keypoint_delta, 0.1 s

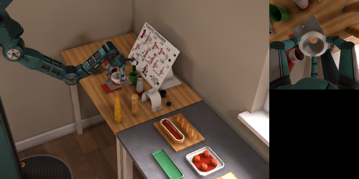R -98 1305 1731, 0 100 1, -54 1 -84, 80, tips 0 -51 152, 40 23 152, -41 24 152. Base. Camera 2335, 0 63 78, 100 0 0

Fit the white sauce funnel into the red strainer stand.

R500514501491499489507499513t500532491i460475482m540471480 B500500500
